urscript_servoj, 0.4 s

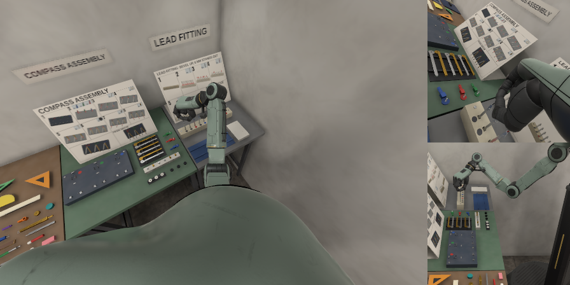R joints -14 32 92 49 -100 -51, 601 313 919, -2 23 -97, 7 97 23, 0, tips 22 50 127, 25 62 130, 8 53 77, -13 50 69. Torso joints 564. Base. Head 14 56. Camera 99 18 1532, 54 14 -83, 25 -97 0
servoj([-0.2528, 0.5628, 1.5986, 0.8490, -1.7444, -0.8933])
rq_move(255)
set_thumb([0.022, 0.050, 0.127])
set_index([0.025, 0.062, 0.130])
set_middle([0.008, 0.053, 0.077])
set_ring([-0.013, 0.050, 0.069])
set_torso([0.564])
set_base([0.000, 0.000, 0.0000])
set_head([0.2501, 0.9801])

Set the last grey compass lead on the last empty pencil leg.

servoj([-0.2564, 0.5634, 1.5957, 0.8393, -1.7441, -0.8965])
set_thumb([0.026, 0.071, 0.113])
set_index([0.030, 0.042, 0.115])
set_ring([-0.013, 0.052, 0.068])
set_base([0.000, 0.000, 0.0001])
